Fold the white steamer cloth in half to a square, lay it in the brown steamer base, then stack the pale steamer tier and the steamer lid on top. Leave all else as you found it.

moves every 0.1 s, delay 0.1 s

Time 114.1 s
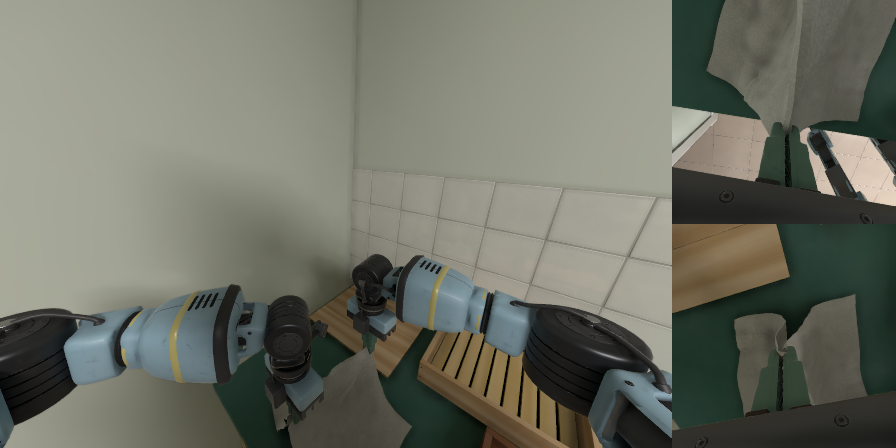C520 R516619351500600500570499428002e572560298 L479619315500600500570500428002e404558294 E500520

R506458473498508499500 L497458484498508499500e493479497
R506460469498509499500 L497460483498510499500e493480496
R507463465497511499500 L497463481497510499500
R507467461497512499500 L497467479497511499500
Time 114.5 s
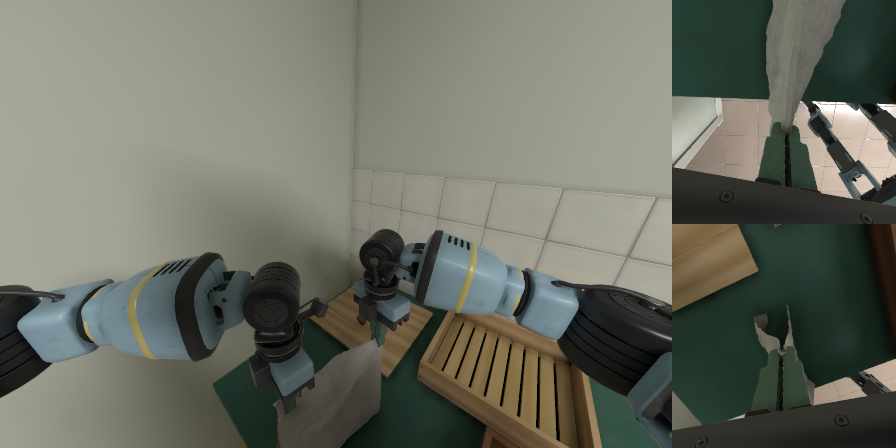C520 R519598337502600497558497419002e581551296 L477598307502600497558497419002e400549293 E500520

R506472458497512499500 L498472478497512499500
R505477455497513499500e519479491 L498477476497513499500
R505482451496515499500e519478490 L498481475497514499500
R505485449496515499500e518485490 L498485474497515499500
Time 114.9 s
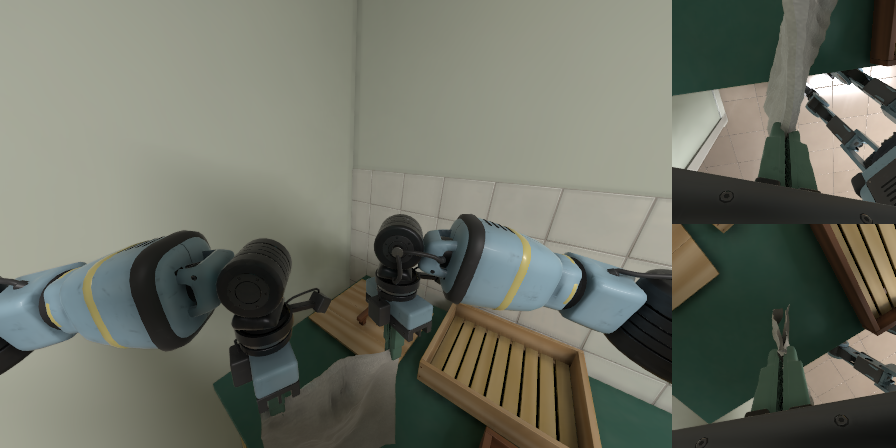C520 R522586318503600494542493409002e590544293 L476586297503600493542492409002e398543291 E500520

R505488449496515499500e517491491 L499488475496515499500
R505488450496515499500e516491491 L499488475496515499500
R505489449495515500500 L499489474497514500500
R504488450496515500500 L499488474497514500500
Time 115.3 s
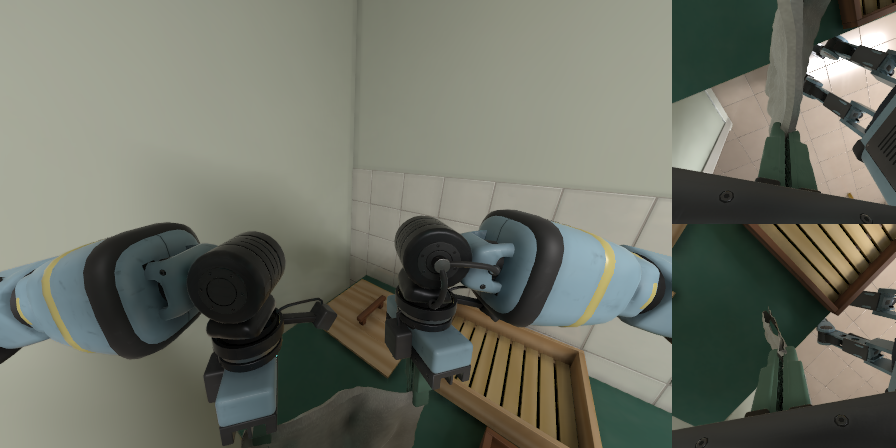C520 R524580296502599488520488403002e598538288 L475581285502599487520487403002e397541290 E500520

R504489452496514499500 L499489476497514499500
R503492462497511499500 L498491482497511499500
R501495474497508500500 L498494487498507500500
R500497487 L500497494499504500500
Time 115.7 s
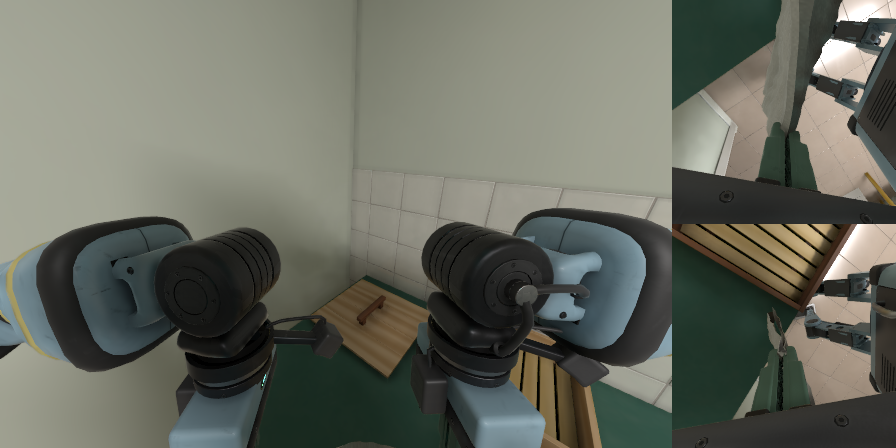C520 R526576277501599484502484401002e602534285 L474576276500599484502484401002e399539291 E500520

R500499496
hold
R499500500500501500500
hold
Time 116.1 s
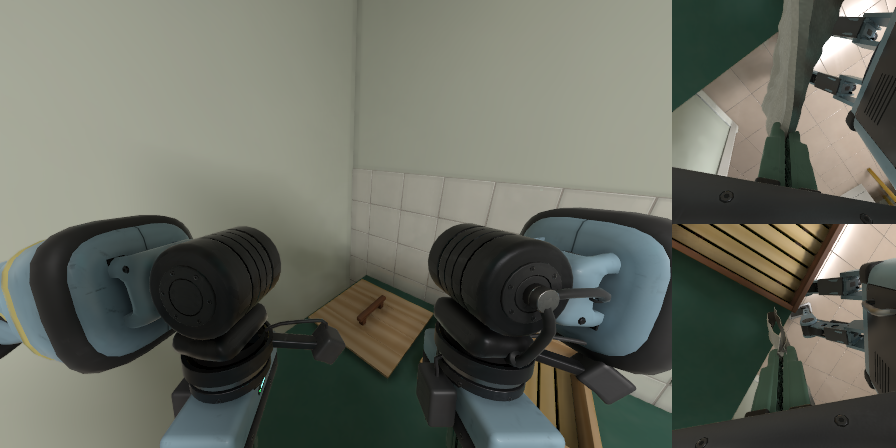C520 R526576275500598483500483402002e603533284 L475576275500599483500483401002e399539291 E500520

hold
hold
hold
hold
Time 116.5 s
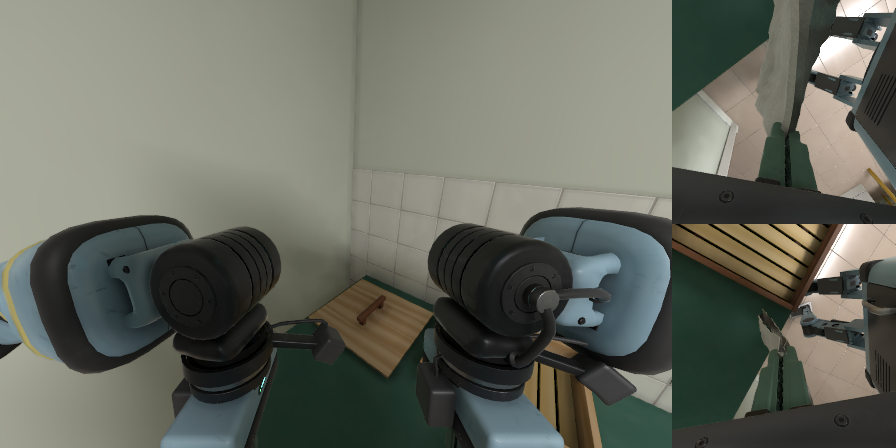C520 R526576275500599483499483401002e603533284 L475576275500599483500483401002e399539291 E500520

R500499501 L500499500
hold
hold
hold
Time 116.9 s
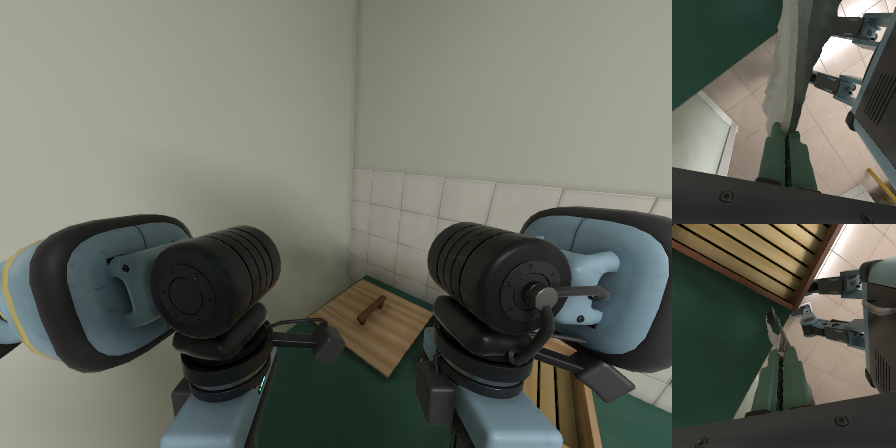C520 R526575275500598483500483402002e603533284 L475575275500599483500483401002e399539291 E500520

hold
hold
hold
hold
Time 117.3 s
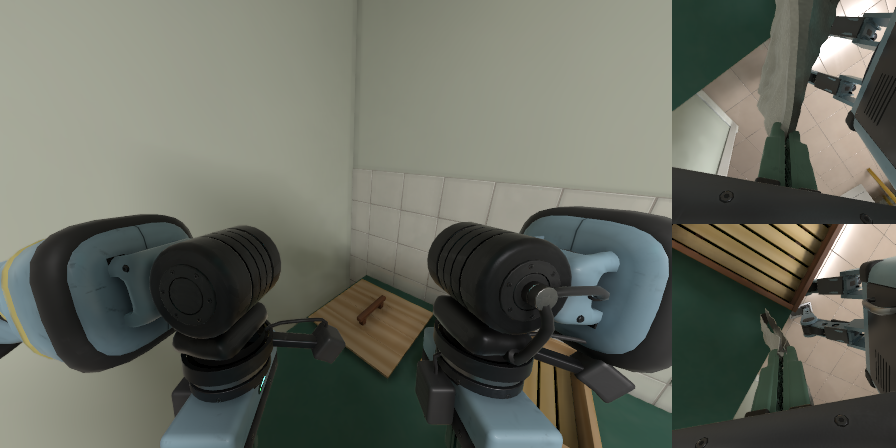C520 R526575275500599483500483401002e603533284 L475575275500599483500483401002e399539291 E500520

B499499495
B497498486
B495496474
B493493462
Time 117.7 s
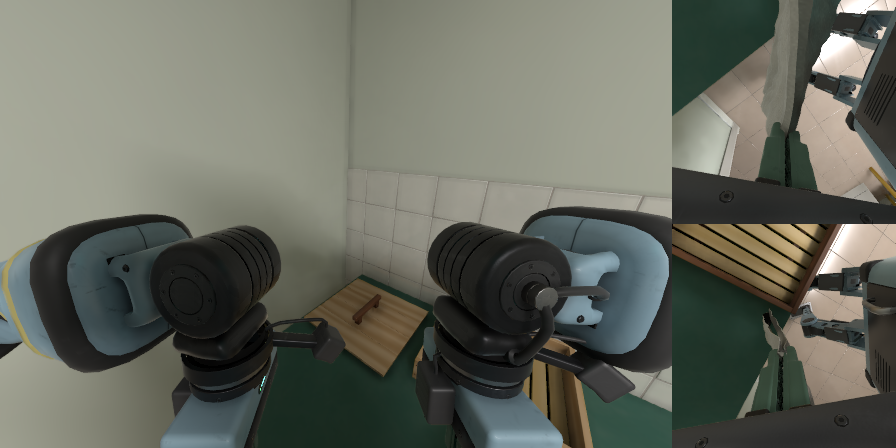C520 R526575275500598483499483402002e602533285 L475576275500599483500483401002e398539290 E500520

R501500499 B490491451
B488490442
B487489435
B486488430
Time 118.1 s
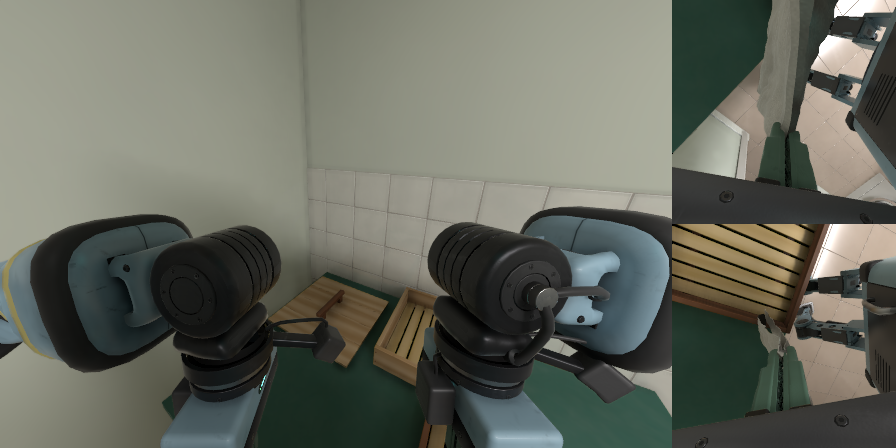C520 R526575275500598483499483402002e600533287 L475575275500599483500483401002e396539289 E500520

B485488426
B484487425
B484487424
B485487425
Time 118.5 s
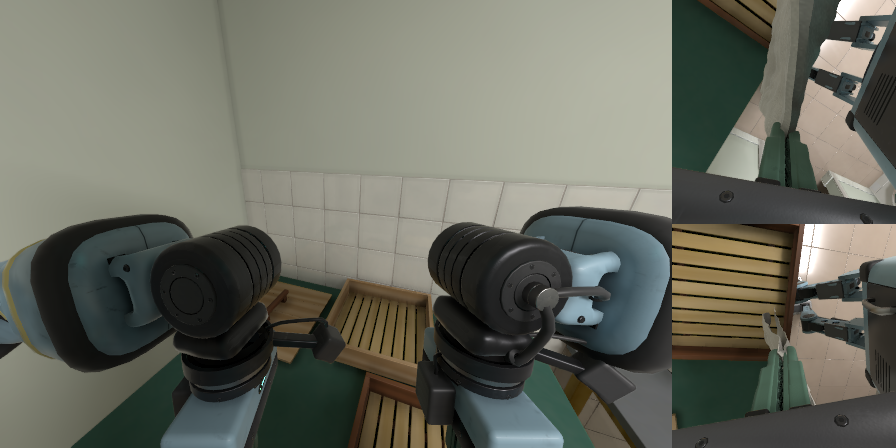C520 R526575275500598483500483402002e600533288 L475575275500599483500483401002e396539289 E500520

B486488428
B487489435
B488491442
B490492450
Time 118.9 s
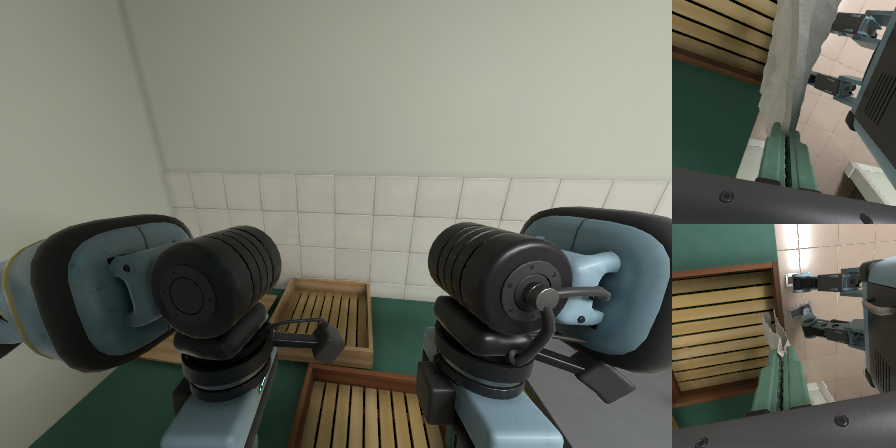C520 R526575275500599483500483401002e600533287 L475575275500599483500483401002e396539289 E500520

B492493460
B495495472
B497497484
hold
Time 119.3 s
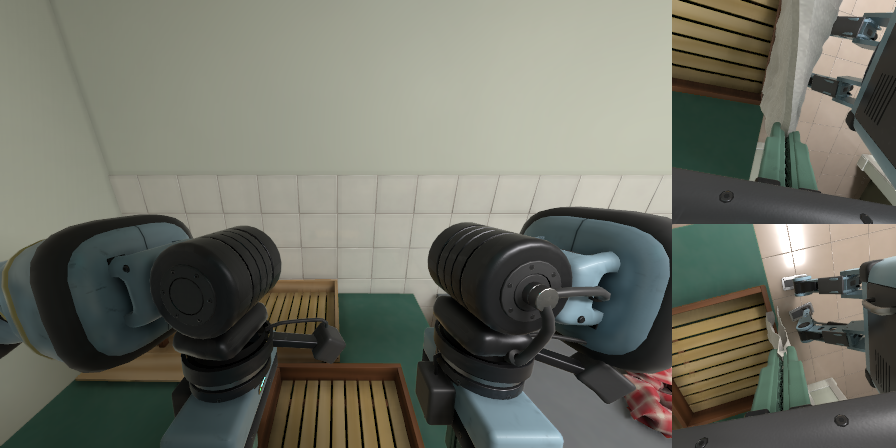C520 R526575275500599483500483401002e602533285 L475575275500599483500483401002e398539291 E500520

hold
hold
hold
hold
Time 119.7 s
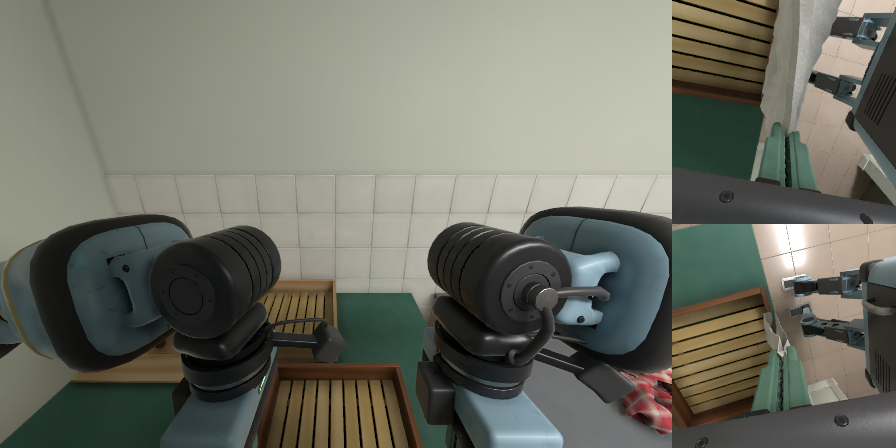C520 R526575275500598483500483402002e603533284 L475575275500599483500483401002e399539291 E500520

hold
hold
hold
hold
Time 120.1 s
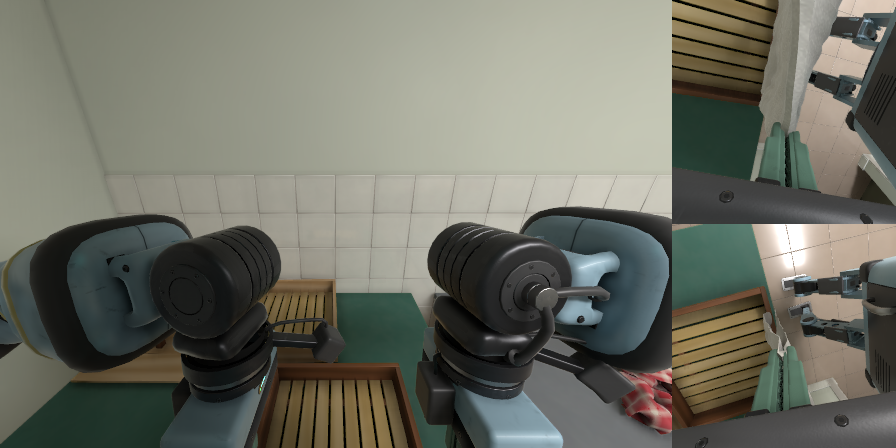C520 R526575275500599483500483401002e603533284 L475575275500599483500483401002e399539291 E500520

R501508507 L500507506
R501517512500499500500 L501516511
R501527511 L501527510499499500500
R500533506 L500534506
